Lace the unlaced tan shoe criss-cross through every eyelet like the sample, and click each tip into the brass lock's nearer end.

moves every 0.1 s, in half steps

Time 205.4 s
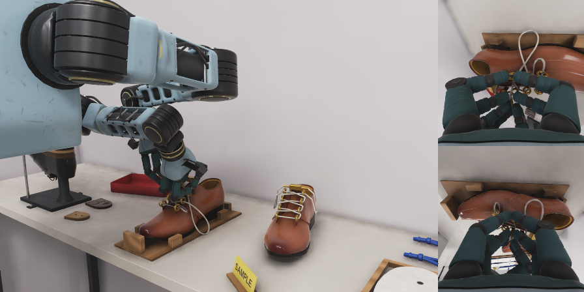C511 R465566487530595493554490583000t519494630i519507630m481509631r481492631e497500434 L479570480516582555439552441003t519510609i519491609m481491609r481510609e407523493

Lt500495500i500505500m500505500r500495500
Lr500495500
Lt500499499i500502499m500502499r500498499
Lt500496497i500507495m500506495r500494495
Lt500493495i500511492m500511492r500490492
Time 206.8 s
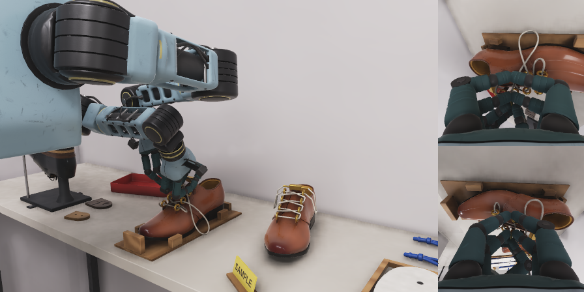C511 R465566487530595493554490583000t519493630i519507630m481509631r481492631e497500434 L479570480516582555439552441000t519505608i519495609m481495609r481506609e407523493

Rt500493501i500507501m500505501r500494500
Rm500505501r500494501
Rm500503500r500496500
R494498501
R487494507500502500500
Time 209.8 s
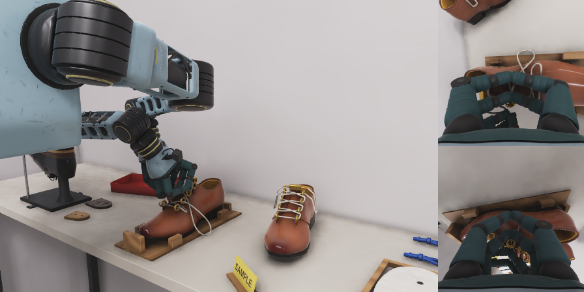C511 R462574497526596488570490570000t519494631i519506632m481506631r481493631e486505439 L478573481555582519446551433000t519505608i519495609m481495609r481506609e380528506

Rm500494498r500505498
hold
Rt500504498i500493497
hold
hold
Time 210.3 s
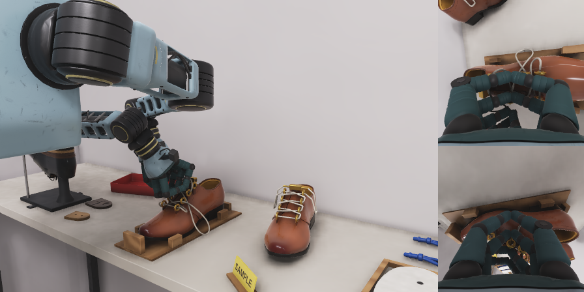C511 R462574497526596488570490570000t519494631i519506632m481506631r481493631e486505439 L476573482555582517444551435000t519505608i519495609m481495609r481506609e378527507

Ri500494497m500495498
hold
R502498496500502500500t500503498
Rr500504498
hold
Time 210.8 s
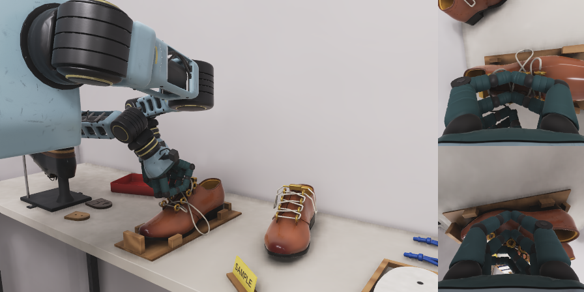C511 R462574497526596487571490570000t519494631i519506632m481506631r481493631e486505439 L476573482555582517444551435000t519505608i519495609m481495609r481506609e378527507

Ri500495497
Rm500496498
Rt500503499
hold
hold
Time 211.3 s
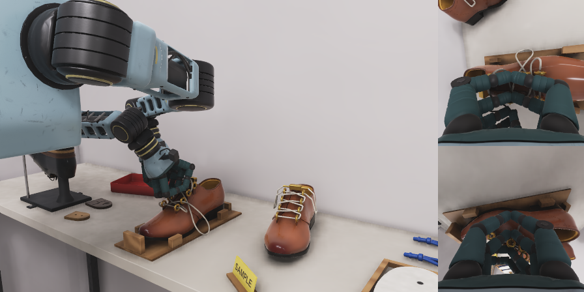C511 R462574496526596487571490570000t519494631i519506631m481506631r481493631e486505439 L476573482555582517444551435000t519505608i519495609m481495609r481506609e378527507

Lt500497497i500507494m500507494r500493494
Ri500496498m500496498r500504498 Lt500504499i500498498m500498498r500501498
Rt500502499 Lt500508501i500492500m500492500r500507500
Lt500508501i500491501m500491501r500508501
Li500493501m500493501
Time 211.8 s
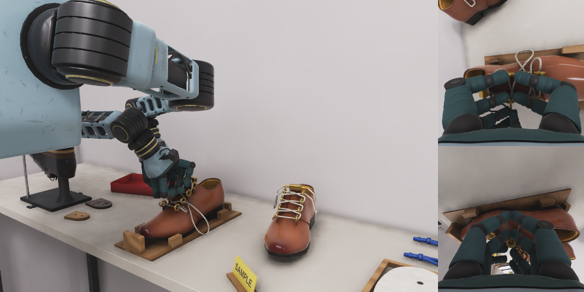C511 R462574496526596487571490570000t519494631i519506631m481506631r481493631e486505439 L476573482555582517444551435008t519513609i519488609m481488609r481512609e378527507

hold
Lm500499500r500501500
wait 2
Rr500503498 L502498498
Rm500497498 L500494496
L495488492504498500500
Ri500496498 L495484486514494501500
L494482481526488499500
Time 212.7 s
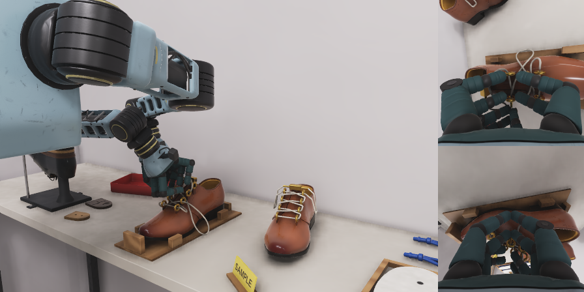C511 R462574497526596487571490570000t519493631i519506631m481506630r481493630e486505439 L476572481555581519445553435012t519514609i519486609m481486609r481514609e379527507

L496482476536482498500e546508481
L496482476538480496500e552508477
L498486482530486497500
L499490488
L499496494508496499500
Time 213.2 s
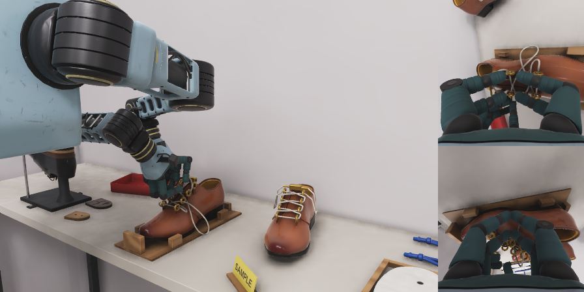C511 R462574496526596487571490570000t519494631i519506631m481505630r481493630e486505439 L475569478553574541452566442012t519514609i519486609m481486609r481514609e386528503

Rr500503499
Rt500501499m500498499
Rm500499499r500501499
Ri500497498
Rt500499499i500500499m500503500r500497500 L500498498
Rt500493500i500507500m500509501r500492501
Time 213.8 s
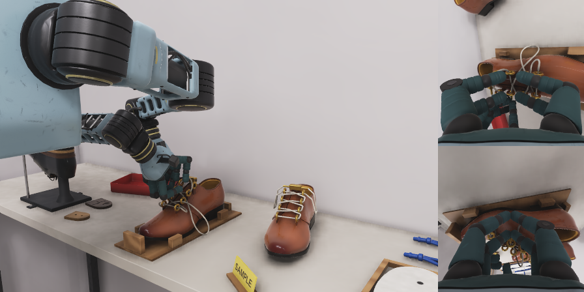C511 R462574496526596487571490570000t519492630i519507630m481506630r481492629e486505439 L475569478553574542452567443012t519514609i519486609m481486609r481514609e387529503

R498500498t500490501i500511501m500513502r500489502
Rm500510501
Rt500496501i500506501r500495501
R500498498502498500500i500502500m500501500r500499500
R500498496504496496500t500501500i500499500
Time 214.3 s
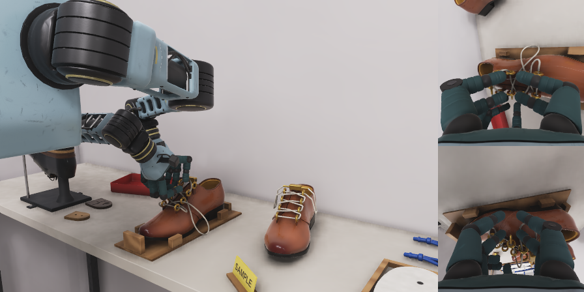C511 R462574497526596488571490570017t519483631i519516631m481517631r481483631e486505439 L475569478553574542452567443012t519514609i519486609m481486609r481514609e387528503

R501498492507492491500m500499500r500501500
R501500488511486485500m500499500r500501500
R501502486514480480500t500501500m500499500
R501502486516478478500i500499500m500499500r500501500
R503502486514478478500t500501500m500499500r500501500
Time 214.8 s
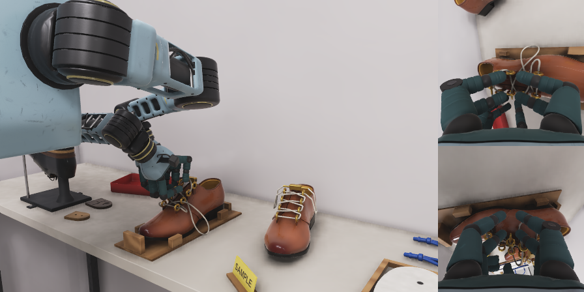C511 R462575495538593499561476576014t519485631i519515631m481515631r481484631e488504438 L475569478553574542452567443012t519514609i519486609m481486609r481514609e387528503

R503500488511484485500m500499500r500501500
R505500487507490491500t500501500i500499500m500499500r500501500
R503500492504496496500m500499500r500501500
hold
hold
hold
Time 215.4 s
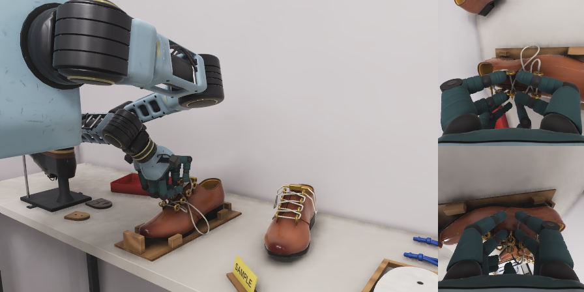C511 R463575494543590505555470578012t519486631i519514631m481514631r481486631e490503438 L475569478553574542452567443012t519514609i519486609m481486609r481514609e387528503

Rt500505500i500495500m500495500r500504500
hold
Rt500505500i500495500r500504500
Rt500506500i500495500m500495500r500505500
Rt500505500i500495500m500495500
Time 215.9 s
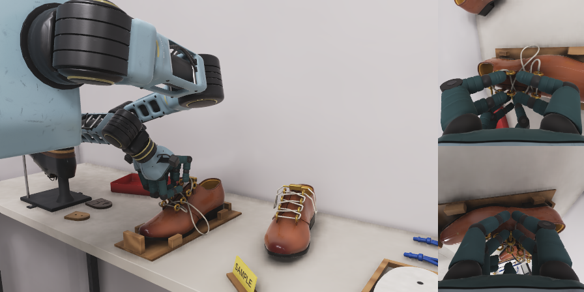C511 R463575494543590505555470578000t519493631i519508631m481509631r481490631e490503438 L475569478553574542452567443012t519514609i519486609m481486609r481514609e387528503

Rt500506500i500495500r500505500
Rt500506500i500494500m500501500r500499500
Rt500506499i500493499m500501499r500500499
Rt500503498i500496498m500496499r500504499
Rt500506497i500491496m500491498r500508498
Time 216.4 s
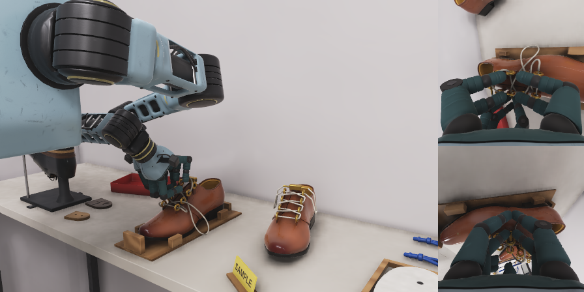C511 R463575494543590505555470578000t519495632i519508633m481508631r481491631e490503438 L475569478553574542452567443012t519514609i519486609m481486609r481514609e387528503

Rm500492498r500508498
hold
Rm500493497
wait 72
R494498503 L497490494
R487498509 L493484491502502500500
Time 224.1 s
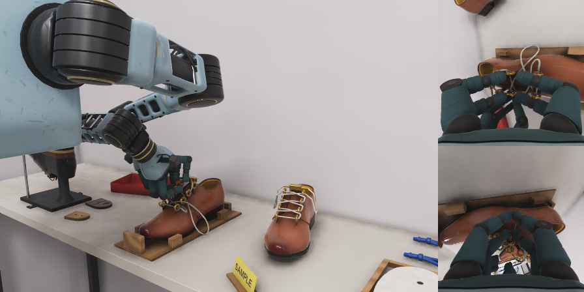C511 R463575494543590505555470578000t519496632i519507633m481507632r481492632e490503438 L475569478553574542452567443012t519514609i519486609m481486609r481514609e387528503

R474494521505500508500 L488478483509514507500
R463488532508500519500 L484480478518528518500
R454478545518502538500e509512493 L479488472529546531500
R451462553526504556500e532510481 L477496468538560540500
R455430553529504563500 L472504467545570546500
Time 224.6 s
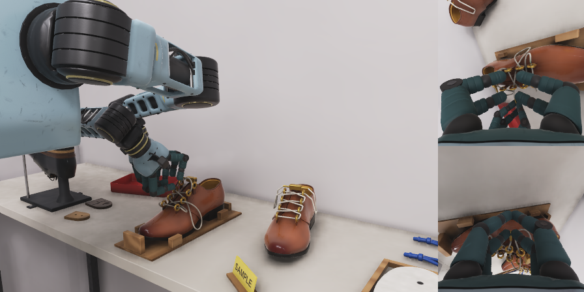C511 R455572501527596511560474575000t519496632i519507633m481507632r481492632e489504438 L472566474552575541433566464012t519514609i519486609m481486609r481514609e389524505

R463398548531504565500 L471506467547574549500
R470372541529502563500t500505497i500492496 L467506467549576551500e533448513
R476356539528502561500 L465506469549576551500e537444510
R480350536528504559500i500493496 L463504472549578551500
R481350534528504557500t500504498 L463502474549576551500
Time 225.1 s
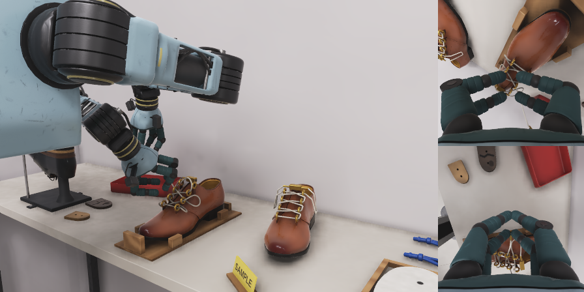C511 R448549511486594530570488570000t519495631i519507632m481507632r481492632e500501432 L466567468547578541412540526012t519514609i519486609m481486609r481514609e396514507

R481358532523504552500 L463500476547576551500
R479372532521504544500 L464500482547576551500
R483408532511514531500i500494497 L461498496545578552500
R487448531498528518500 L457496508543580552500
R503498530483558508500t500503498 L454494519539580552500e498424518
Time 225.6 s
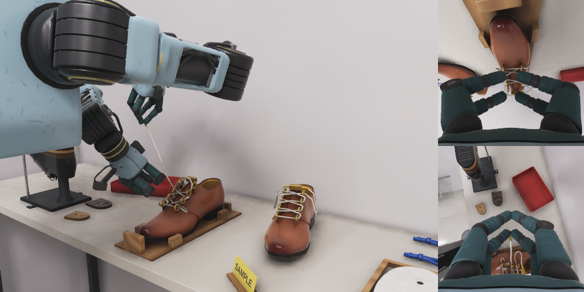C511 R445526518464584542577501564000t519495631i519508632m481507632r481492632e502498431 L458567466542580543435494575012t519514609i519486609m481486609r481514609e401503508

R517538528468586501500 L454492527537580552500e490422519
R531566527460606500500 L457490532537580552500e487420515
R539578524456616498500 L459490534537580552500e483420514
R542582522456620498500 L463488536537580552500e487416507
R544582518453620497500i500495497 L465488536537580552500e486420503
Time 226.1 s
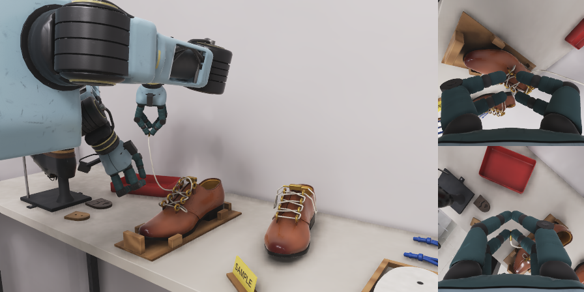C511 R451538524489594533599512499000t519495631i519507631m481507632r481492632e492496438 L450565472537583542493458590012t519514609i519486609m481486609r481514609e399487511

R543580512455620496500 L469486535537580552500
R543576504458618498500t500503499i500495498 L471488533535576551500
R535560484468622503500i500495498 L477488528531568543500
R526542463479624506500 L482490522526556536500
R519528446487628507500t500502498i500495498 L489492513517536524500
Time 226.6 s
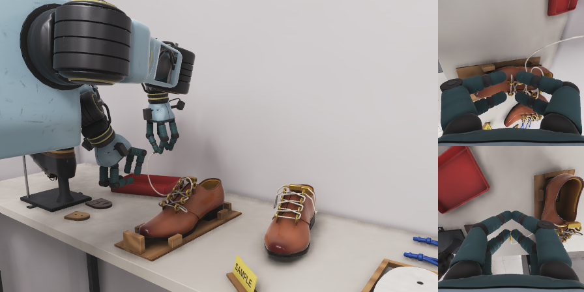C511 R458552523504600508565503424000t519495631i519508631m481507632r481492632e475497445 L444563479532584544550446568012t519514609i519486609m481486609r481514609e397474510

R516518436493630509500
R511514431495630511500e567538469
R509512427497628510500t500502499e572544460 L500500498502502502500
R520512416504612516500i500496498
R534514404510594521500
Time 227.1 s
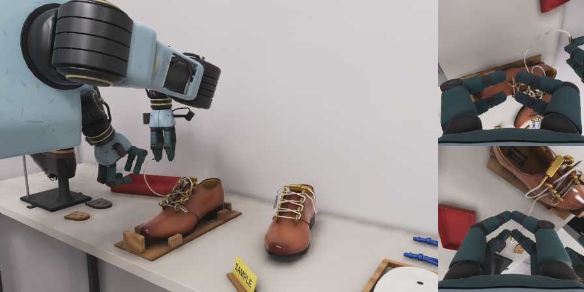C511 R461556510501600502483502401000t519494630i519507631m481507632r481492632e489504438 L443563480531584545559446561012t519514609i519486609m481486609r481514609e397472509

R553516392519576528500
R565516385525560530500 L504498498
R568516393523544524500 L517492506
R565514409516528518500 L534484519
R561514427509516511500 L558474534
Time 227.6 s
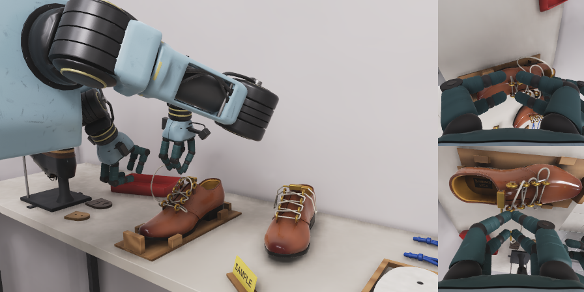C511 R473559490488597519444509417000t519494630i519507631m481507632r481492632e512515412 L446562481531584545559446561012t519514609i519486609m481486609r481514609e397471509

R558514442 L575466545
R550512455 L588462551
R541508466 L589464549
R526506477t500502499 L580482536
L566502521
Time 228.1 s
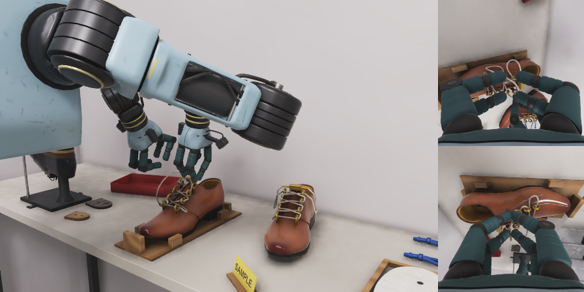C511 R482561482486597522441509419000t519494630i519507631m481507632r481492632e518516399 L462556490530584545559447561012t519514609i519486609m481486609r481514609e397469508

L549516507
R500498498i500497498 L534522501
L520516498
hold
hold
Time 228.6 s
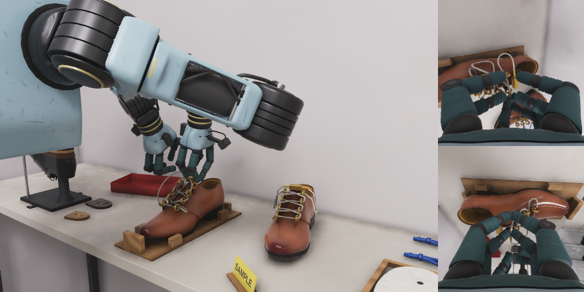C511 R483561481486597521442509419000t519494630i519507630m481507632r481492632e519516398 L470559491530584545559447561012t519514609i519486609m481486609r481514609e402472506

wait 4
R496500500
L496498500
hold
hold
hold
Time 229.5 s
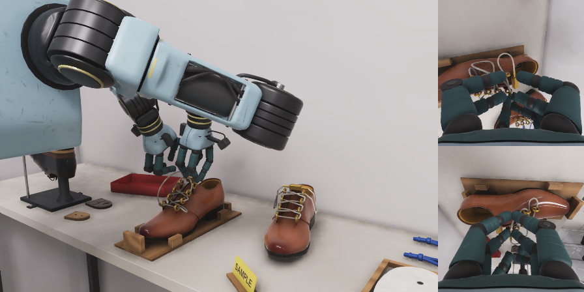C511 R483561481486597521442509419000t519494630i519507630m481507632r481492632e518516399 L470559491531584545559446561012t519514609i519486609m481486609r481514609e402472507

hold
L500506500
L504514502
L506518503
L507520505
L505518506
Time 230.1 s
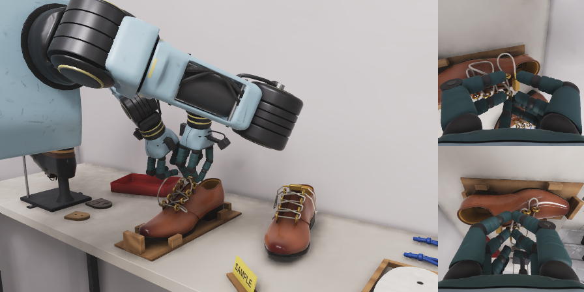C511 R483561481486597521442509419000t519494630i519507630m481507632r481492632e518516399 L471562492531584545559446561012t519514609i519486609m481486609r481514609e403474506

L502514504
hold
hold
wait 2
Lt500495500i500505500m500505500r500495500
hold
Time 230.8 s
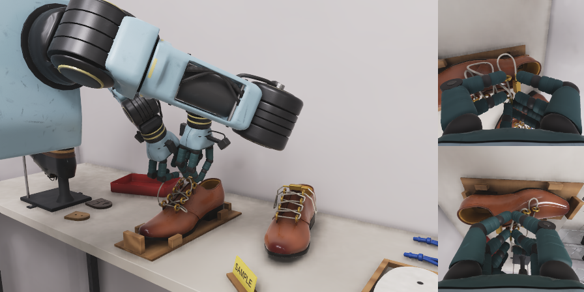C511 R483561481486597521442509419000t519494630i519507630m481507632r481492632e518516399 L471564492531584545559446561011t519513609i519486609m481487609r481513609e404475506

Lt500495500i500505500m500505500r500495500
Lt500495500i500505500m500505500r500495500
Lt500495500i500505500m500505500r500495500
Lt500495500i500505500m500505500r500495500
Lt500495500i500505500m500505500r500495500
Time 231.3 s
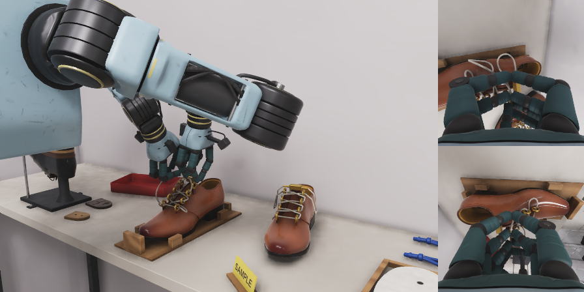C511 R483561481486597521442509419000t519494630i519507630m481507632r481492632e518516399 L471564492531584545559446561000t519506610i519493610m481493610r481507610e404475506

Lt500494499i500505499m500506499r500494499
Li500506499m500507499r500493499
Lt500498498i500503497m500503497r500497497
Lt500495495i500508493m500508493r500492493
Lt500492493i500513490m500512489r500488489
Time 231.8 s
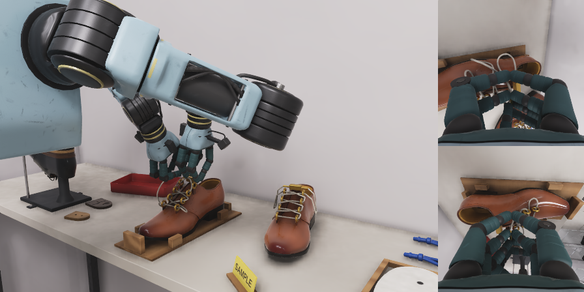C511 R483561481486597521442509419000t519494630i519507630m481507632r481492632e518516399 L471564492531584545559446561000t519505611i519493611m481494612r481506612e404475506

Lt500490492i500515488m500515487r500485487
Lt500490492
hold
hold
hold
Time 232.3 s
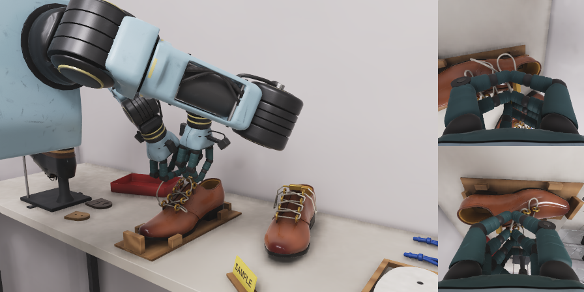C511 R483561481486597521442509419000t519494630i519507630m481507632r481492632e518516399 L471564492531584545559446561000t519504610i519494610m481495611r481505611e404475506

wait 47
Rt500500499i500499500m500495498r500505498
Rt500494501i500505501m500501499r500500499
Rt500488501i500510501m500505499r500495499
Ri500510501m500506499r500494499
Rt500494500i500506500m500506499
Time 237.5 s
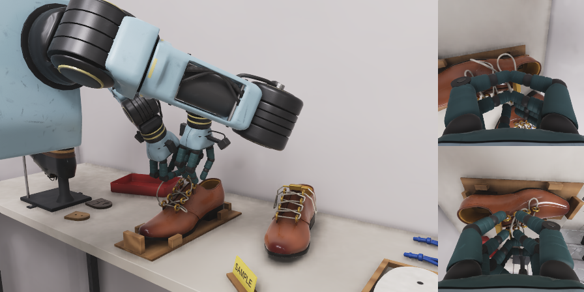C511 R483561481486597521442509419016t519484631i519516631m481512631r481488631e518516399 L471564492531584545559446561000t519504610i519494610m481495611r481505610e404475506

Ri500502500m500504500
R502498496t500501500m500502500
R507498493i500499500
R521502490502496500500t500501500
R535508486506494499500t500501500i500498500
